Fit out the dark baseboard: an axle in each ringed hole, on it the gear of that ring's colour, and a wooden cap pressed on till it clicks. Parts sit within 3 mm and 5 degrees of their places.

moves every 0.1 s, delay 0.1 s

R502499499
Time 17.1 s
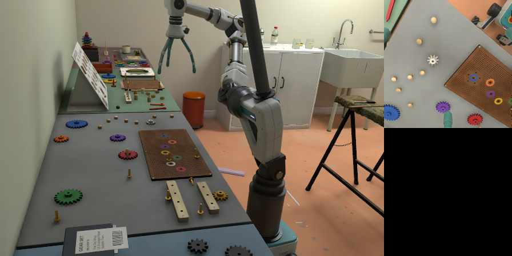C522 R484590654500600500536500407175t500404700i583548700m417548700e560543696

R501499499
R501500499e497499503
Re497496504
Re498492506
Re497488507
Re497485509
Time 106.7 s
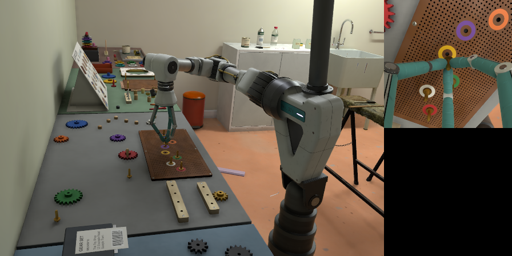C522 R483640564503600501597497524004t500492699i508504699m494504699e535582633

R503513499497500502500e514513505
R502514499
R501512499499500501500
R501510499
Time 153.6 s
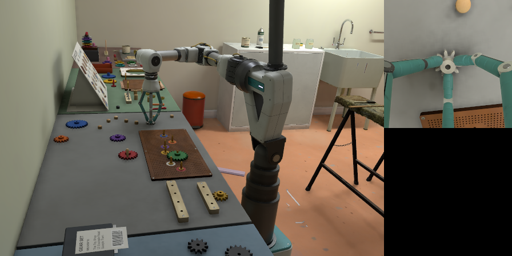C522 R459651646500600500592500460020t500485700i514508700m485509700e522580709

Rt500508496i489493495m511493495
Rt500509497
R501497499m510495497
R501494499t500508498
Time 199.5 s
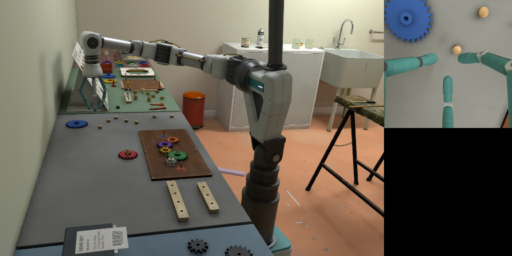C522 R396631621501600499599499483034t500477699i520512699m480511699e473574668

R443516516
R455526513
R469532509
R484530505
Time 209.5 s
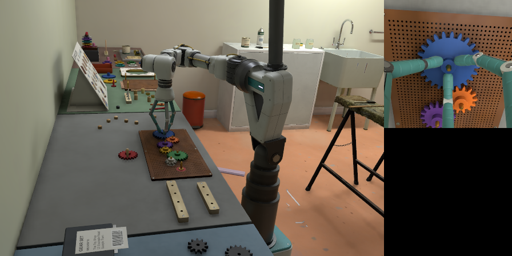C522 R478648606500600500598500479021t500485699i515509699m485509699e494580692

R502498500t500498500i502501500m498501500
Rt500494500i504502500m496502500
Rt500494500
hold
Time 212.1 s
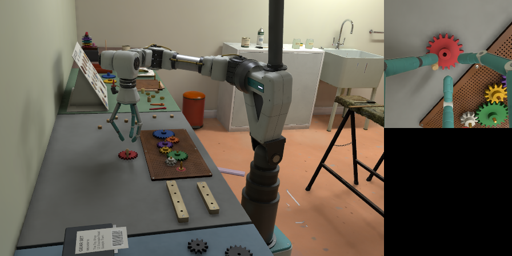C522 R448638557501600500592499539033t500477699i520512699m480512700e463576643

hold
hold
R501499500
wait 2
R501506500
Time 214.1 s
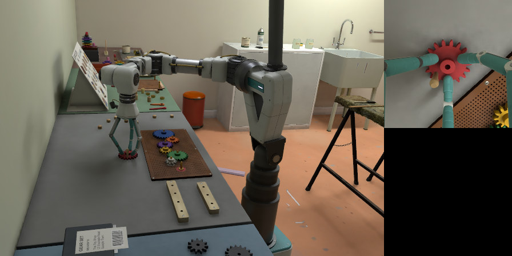C522 R447651556500600500591500542029t500479699i518511699m482510699e463582644

Rt500504500i497498500m504498500
Rt500504500i497498500m504498500
Rt500504500i497498500m504498500
Rt500504500i497498500m505498500
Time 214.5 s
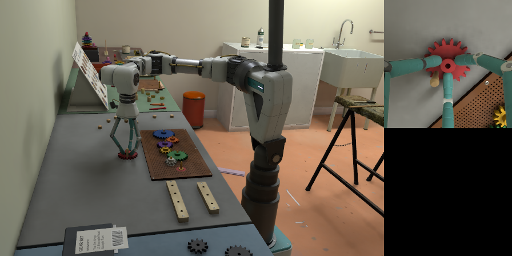C522 R447651556500600500591500542020t500484699i515509699m486508700e463582644

Rt500501500i499500500m502499499
Rt500504498i494497498m506496497
Rt500508497i489494496m511493495
Rm510493496
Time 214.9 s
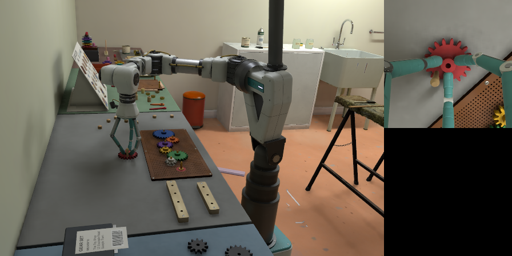C522 R447651556500600500591500542018t500485699i514508699m488508699e463582644

R501498499i491494497
R501496499t500506498i493495497m508494497
R501492499t500505499i495496498m506495498
R502487499
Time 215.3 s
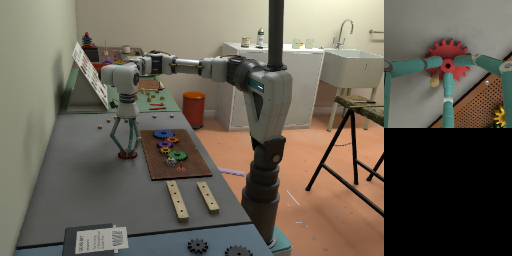C522 R447651556500600500591500542018t500484699i513508699m488507699e463582644

R502480500
R503473499
R507467497500499500500
R516464493
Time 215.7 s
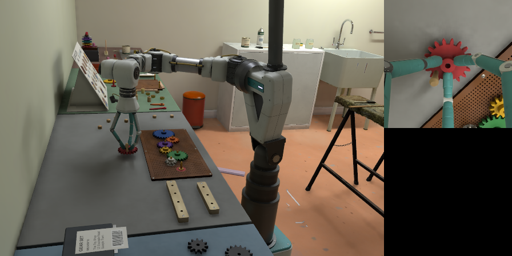C522 R448644556500600500591500542018t500484699i514508699m487507699e463580644

R532468486501499500500
R547475479501499500500
R559485474e496491475
R563492473500499500500e497492472
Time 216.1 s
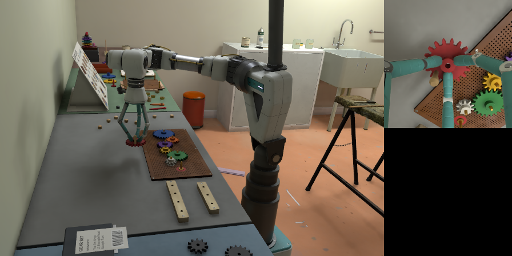C522 R461634550500600500590500543018t500484699i514508699m487507699e462574637

R565497473500499500500e497494468
R564498473500498500500e497498464
R564501472e498499459
R562503473
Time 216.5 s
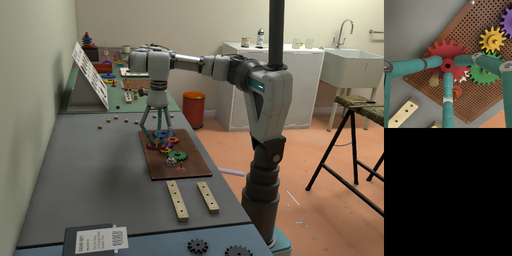C522 R482634540499600500590500545018t500484699i514508699m487507699e460572625

R557507476500499499500
R548511480
R533515486500499499500
R520516492
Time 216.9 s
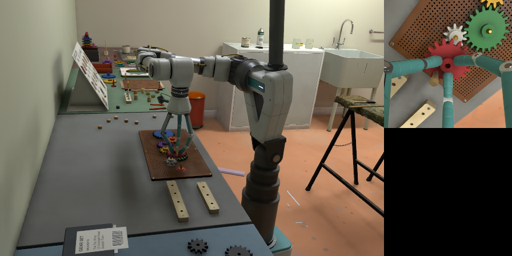C522 R497636533500600501589500545018t500484699i514508699m487507699e460572614

R509511497
R504506499
hold
hold
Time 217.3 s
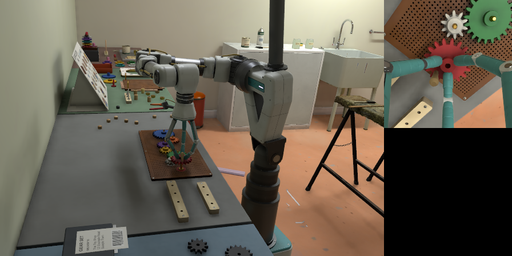C522 R500640532500600500589500546018t500484699i514508699m487507699e461575610

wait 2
R501501500500499500500
R501503500
R501505500
R501505499500499501500
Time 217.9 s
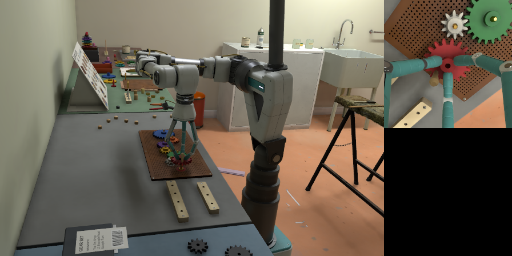C522 R500641532500600500589499547018t500484699i514508699m487507699e460575610

R501506499
R501506499
R501506499500500500500
R501507500
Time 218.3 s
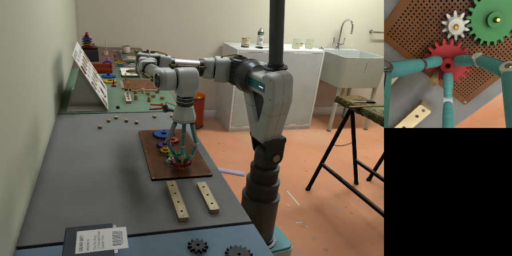C522 R500644532500600500588500547018t500484699i514508699m487507699e460577610

R501507500i495495498m506495498
R501507500
R501506499
R501506499
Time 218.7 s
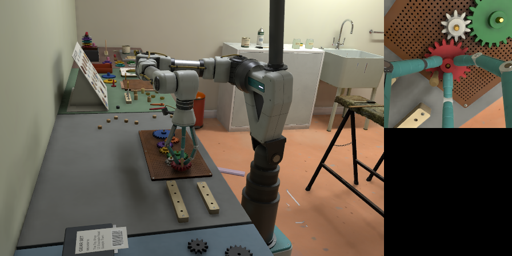C522 R500646532500600500588500547018t500484699i514508699m487507699e460578610

R501506499
R501506500
R501504500
hold
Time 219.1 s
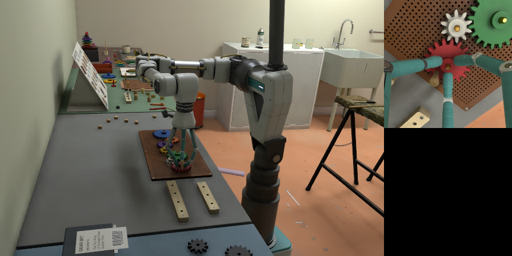C522 R500648532500600500588500547018t500484699i514508699m487507699e460579610

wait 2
Rt500503499i498498499m503498499
R501498499t500501500i500500501m500500501
R501496499t500499500i501500500m499500500
R501492499t500498500i501500500m498501500
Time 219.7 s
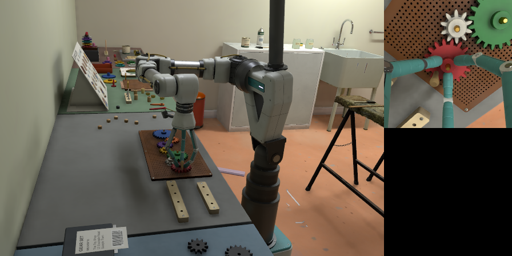C522 R500648532500600500588500547019t500484699i514508699m487508700e460579610

R501484500t500497500i502501499m498501499
R501476500t500497500i502501500m498501500
R499467504t500496500i503502500m496502500
R495462510
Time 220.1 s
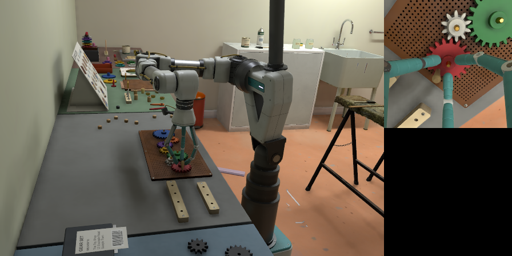C522 R500643532500600500588500547026t500480699i517509699m484509700e460576610

R486463526i502501500
R477469542m499501500
R471479555
R467488560
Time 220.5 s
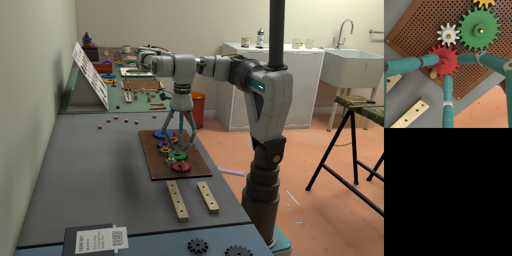C522 R495632541500600500588500547031t500478699i519511699m481511700e461571625

R467495562
R466498562
R466498562e521504577
R466498561
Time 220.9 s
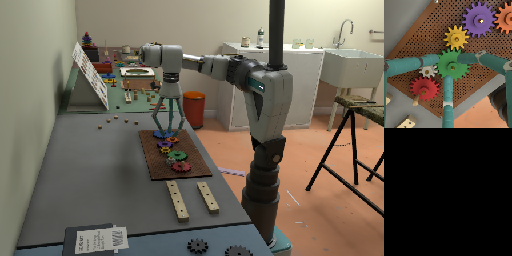C522 R484630563500600500588500547031t500478699i519511699m481511700e466573651

R467499561
R467499561
R466499562
R466499562
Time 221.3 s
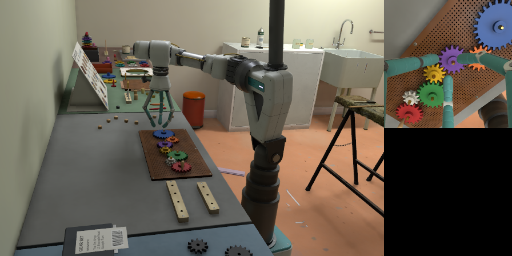C522 R473630584500600500588500547031t500478699i519511699m481511700e477575673

R466499562
R466499561
R466499561
R466499561
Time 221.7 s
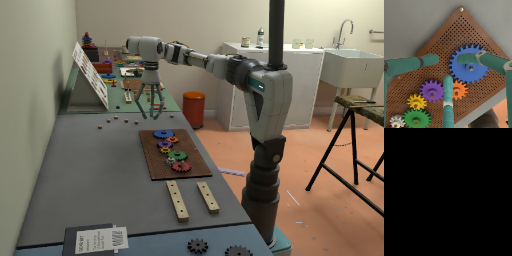C522 R463630603500600500588500547031t500478699i519511699m481511700e487577686

R466500562
R466502561
R468511559
R470520555
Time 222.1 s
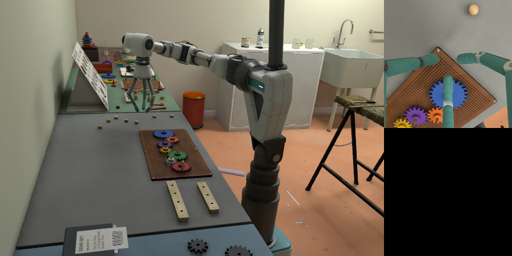C522 R450630627500600500588500547031t500478699i519511699m481511700e501578698

R477532543
R484538530
R492536515
R497528506
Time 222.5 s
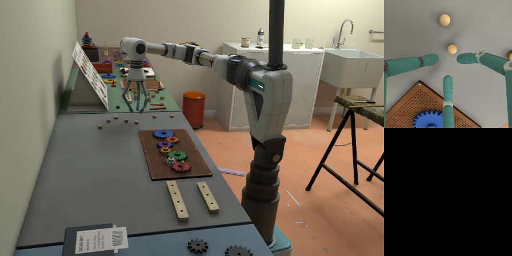C522 R442641641500600500588500547031t500478699i519511699m481511700e507579702

R501516501
hold
R502501499
hold
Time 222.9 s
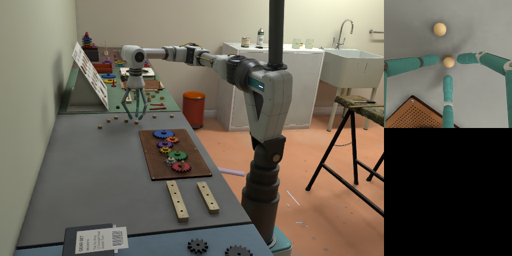C522 R442647642500600500588500547031t500478699i519511699m481511700e508580702

hold
R502504499
R504510499
R504514499
R503513499
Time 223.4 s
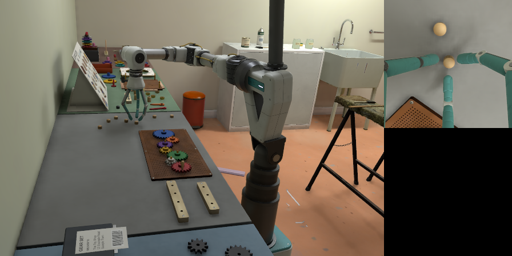C522 R442649642500600500588500547031t500478699i519511699m481511700e508580702

R502509499
hold
hold
hold
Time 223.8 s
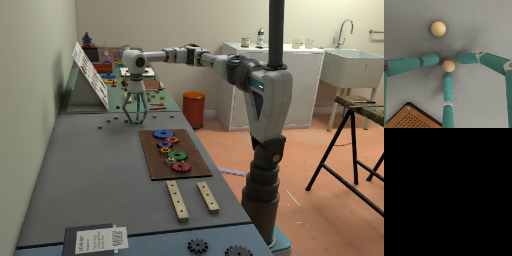C522 R443653642500600500588500547031t500478699i519511699m481511700e508581702

Rt500503500i498499500m503498500
Rt500505500i496498500m505497500
Rt500505500
Rt500505500i496498500m505497500
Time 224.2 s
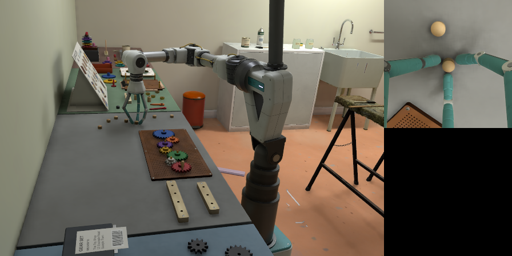C522 R443653642500600500588500547024t500482699i516509699m485509700e508581702

Rt500505500i496498500m505497500
Rt500505500i496498500m505497500
Rt500501500i499500500m502499499
Rt500504498i494496498m507496497
